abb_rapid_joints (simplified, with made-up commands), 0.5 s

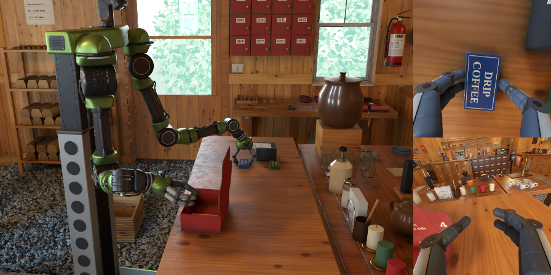R joints 56 -6 120 80 -103 34, 477 -415 1051, 95 2 -31, 2 -100 -1, 40, tips 0 -29 145, 12 28 147, -12 28 146. L joints 27 12 88 7 -60 154, 554 476 839, -2 17 -99, 99 10 0, 57, tips 0 37 145, 12 -37 147, -12 -37 147. Torso joints 654. Base. Camera 772 -1631 1650, -19 93 -30, 98 19 -1
T_ROB_R: MoveAbsJ [55.5,-6.3,119.7,80.4,-102.6,33.7], v10, fine, tool0;
T_ROB_R: g_MoveTo 39.9;
T_ROB_R: Set_thumb [0.0,-29.2,145.4];
T_ROB_R: Set_index [11.5,27.7,146.7];
T_ROB_R: Set_middle [-11.5,28.0,146.4];
T_ROB_L: MoveAbsJ [27.3,11.8,88.4,7.5,-59.8,153.6], v10, fine, tool0;
T_ROB_L: g_MoveTo 56.8;
T_ROB_L: Set_thumb [0.0,37.0,145.2];
T_ROB_L: Set_index [11.5,-36.9,146.6];
T_ROB_L: Set_middle [-11.5,-36.9,146.6];
Set_torso [654.1];
Set_base [0.0,0.0,0.0];

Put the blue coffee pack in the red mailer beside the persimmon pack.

T_ROB_R: g_MoveTo 40.1;
T_ROB_R: Set_index [11.5,27.9,146.8];
T_ROB_R: Set_middle [-11.5,27.8,146.5];
T_ROB_L: g_MoveTo 36.0;
T_ROB_L: Set_thumb [0.0,26.3,143.4];
T_ROB_L: Set_index [11.5,-26.6,145.4];
T_ROB_L: Set_middle [-11.5,-26.7,145.4];
Set_base [0.0,0.2,0.0];
